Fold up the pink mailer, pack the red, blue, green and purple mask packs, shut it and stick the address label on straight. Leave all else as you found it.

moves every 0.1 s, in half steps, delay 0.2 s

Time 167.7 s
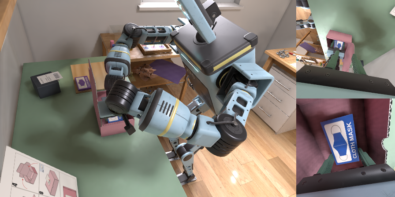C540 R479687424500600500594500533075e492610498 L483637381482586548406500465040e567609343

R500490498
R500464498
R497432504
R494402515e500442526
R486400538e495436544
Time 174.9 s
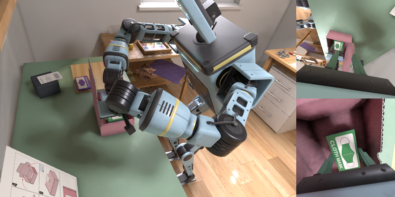C540 R476684432500600500594500534072e489607505 L483637381482586548406500465040e567609344

R500502500
hold
R500494500
R500468500
R497438504e505458509
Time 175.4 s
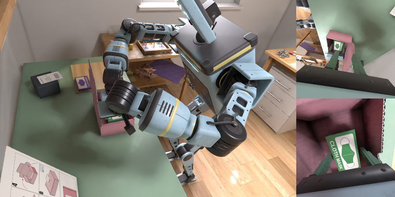C540 R476684432500600500594500534088e489607505 L483637381482586548406500465040e567609344

R490414529
R479408560
R463438598
R455478625
R451500638
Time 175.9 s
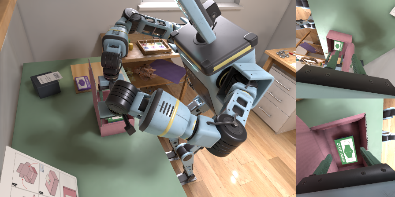C540 R473665441499600499594501534088e489597513 L483637381482586548406500465040e567609343

R451500638e500500619
R451500638e511496615
R446500633
R423504610502498500500
R397508580502494498500
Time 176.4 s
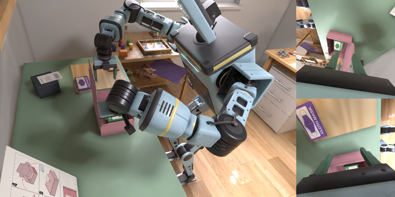C540 R460664478500600499594501534088e488595546 L483636381482586548406500465040e567609343

R387508542500490498500
R387508511500490500500
R403508498502492502500
R430506496500494502500
R458502496500496502500
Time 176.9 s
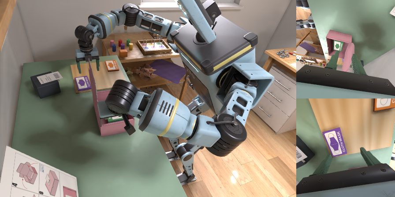C540 R432666493501600500592499540088e487602549 L483637381482586548406500465040e567609343

R482500497
hold
hold
hold
R498520498
R498542498500502500500
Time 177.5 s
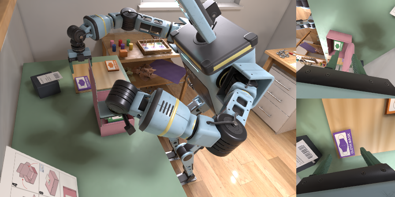C540 R425666492500600500591500542088e485605541 L483637381482586548406500465040e567609344

R498562498
R498568498e496524489
R500566498e496526489
R500556498
R500540500
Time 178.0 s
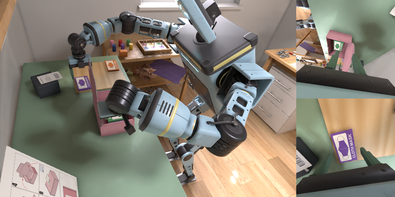C540 R424678492500600500591500541088e484610539 L483637381482586548406500465040e567609343

R500526500
R498510500
hold
R500500500
R502500500500502500479
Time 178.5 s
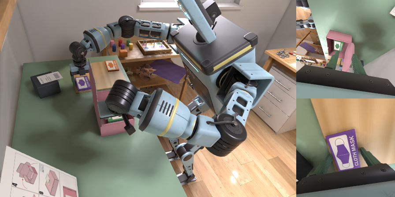C540 R424688492500600500591500541088e484615538 L483637381482586548406500465040e567609343

hold
R500500500500500500500
hold
R500498500
R500490500
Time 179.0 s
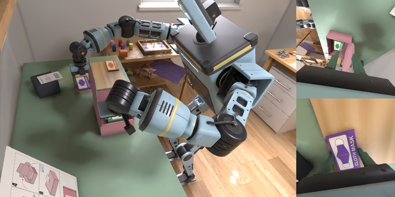C540 R424688492500600500591500541074e484615538 L483637381482586548406500465040e567609343

R500480500
R500466500500500500490
R500460500
R498472500
R500492500
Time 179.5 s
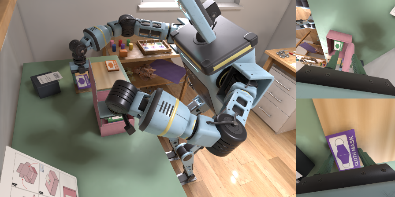C540 R425684492500600500591500541073e484613539 L483637381482586548406500465040e567609344

hold
hold
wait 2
R500462500
R508426499
R542424500500502500500
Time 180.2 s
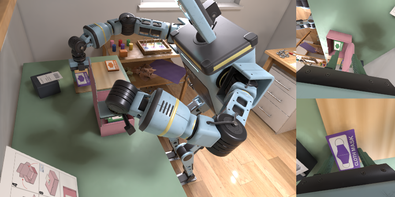C540 R424680492500600500591500541072e484611539 L483637381482586548406500465040e567609344

R579448502500506500500
R602464497500508500500e522452568
R621480488500510498500
R623494462501508496500
R599500420500504498500
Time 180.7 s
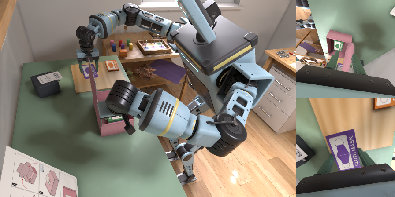C540 R439665491499600500593501538072e488600551 L483637381482586548406500465040e567609343

R574500382500502498500e486486417
R559502363e486486389
R551500360
R551500360
R548508366
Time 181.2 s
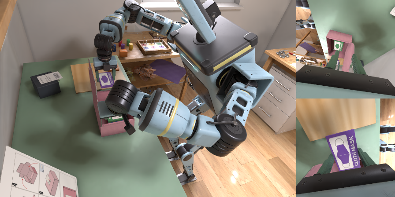C540 R463664468500600500594500534072e487594540 L483637381482586548406500465040e567609344

R545526373
R535548398e517526397
R520568444e509534441
R504570484
R498554502
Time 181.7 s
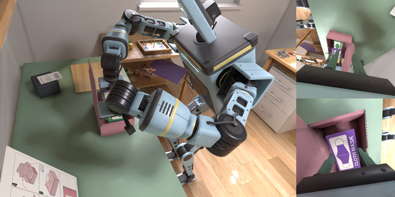C540 R475668436501600500594499534072e489599508 L483637381482586548406500465040e567609344

R498532502
R500514500
hold
hold
R500502500502500500516
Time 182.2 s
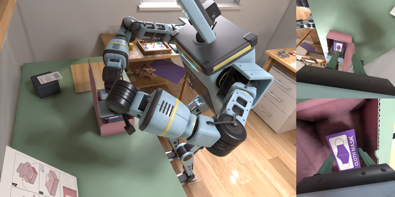C540 R476681432500600500594500534072e489605506 L483637381482586548406500465040e567609344

hold
hold
hold
R500498500
R500476500
R500446502498500500460
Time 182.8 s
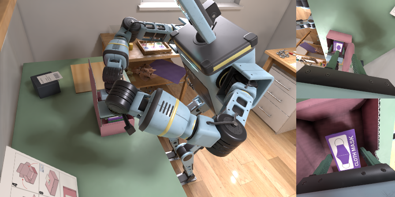C540 R476681432500600500594500534088e489605505 L483637381482586548406500465040e567609343

R492420525494500499460
R485410558490500497460
R474424593485500494473
R469452615481500491500e488482646
R467468626479500491500e499498658
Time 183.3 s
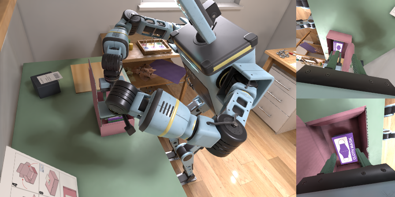C540 R475666438501600496594501534052e488597515 L483637381482586548406500465040e567609343

R467470628477500491500e511510655
R462464622475500490500e523520645
R451454608473500490500e528526622
R435436567470500487500e520518570
R422420519468500487500
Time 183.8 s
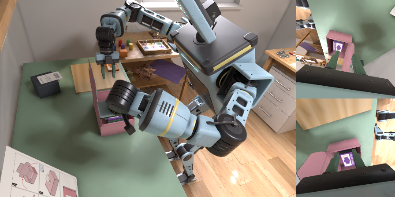C540 R465655470508597476594501534040e489597555 L483637381482586548406500465040e567609343

R433428490473500490500
R456452485483500493500
R477476492490500497500
R492492497
hold
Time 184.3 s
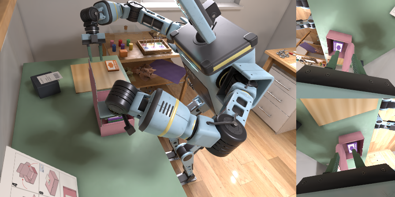C540 R449638477517587453594500534040e490600561 L483637381482586548406500465040e567609343

hold
R488508486500502500494 L484510502500500500494
R476516470500502498482 L465520505500500498482
R470528457502502498500 L452534509
R471538451502502498500 L452544513500498498500
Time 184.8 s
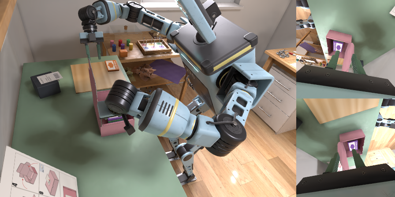C540 R447637476517586451594500533036e490600559 L482637381482586548406500465034e566609344

R486546456 L465550521
R501548464500502500500 L478548525
R506536477 L491536521500500500500
R504524486 L496522514
L497510506
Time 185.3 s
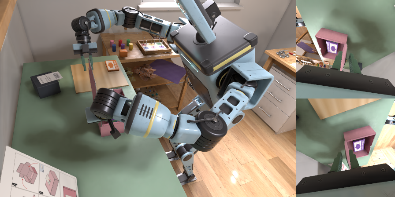C540 R442646465518586452595498532022e486605547 L472647385483586548406502465022e556614350

hold
hold
R502500500500500500478 L500500500500500500478
hold
R500500500
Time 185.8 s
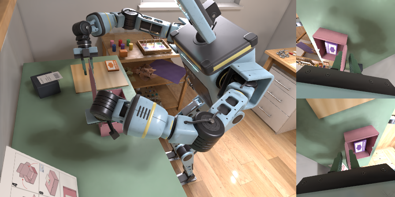C540 R443650463518586452595498532022e485606546 L471652388483586548406502465022e556615351

hold
hold
hold
R506500501500514500500 L508500503500488500500
R514500502500530502500e510484540 L513500506500472502500
R524500504500548502500e518470555 L520500513500452502500
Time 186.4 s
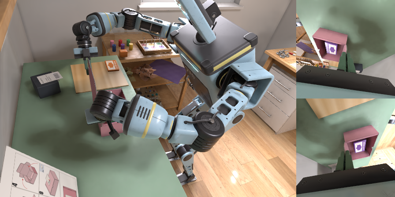C540 R443650463518586452595498532002e485606547 L471652388483586548406502465002e556615351

R530500502500564502500 L526500518500436500500
R533500499500568500500e524452542 L525500522500432500500
R529502494500564498500e520444515 L519500523500436498500
R526502492502560498500 L515500522500438498500
R524502487502560498500 L513502524500440498500
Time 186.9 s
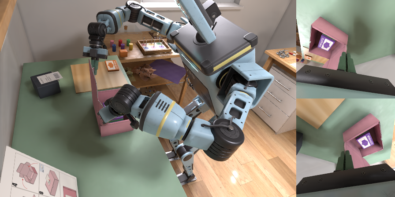C540 R449650463492585449599501486002e490598559 L476652391462586535432499427002e568613342

R524502487502560498500 L510502526500442498500
R522502485502558498500e501470464 L506502525500442498500e473496516
R521504483500558500500e490496458 L504504525500442500500e462502523
R519506481497560504500e482514457 L504506527499440504500
R521508479495564507500e478524446 L506508529501436508500
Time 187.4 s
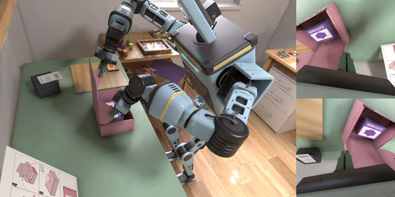C540 R456650460466585460577500436002e494585555 L479651398449585509481499402002e567609343

R525516483491560519500e481520438 L510518530497440520500
R529528492483546536500e486516445 L518530525492454537500
R530538500479528547500e485526451 L526540518489470549500
R527544506478514553500e487526441 L528546512484486554500e477524517
R523546509482504554500e488530431 L527548508482496554500e472504524
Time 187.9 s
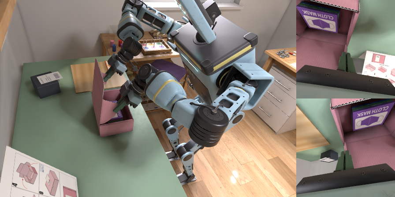C540 R463653456436573477535500406002e489588542 L482654406436573478532500405002e556609351

R515536510488500541500e490530446 L519536505486502538500e469476532
R507524507494500525500 L513526506491504521500e461432555
R503514505498500514500 L508516501494502511500e462404567
R499508504 L507510497e479436547
L503504496
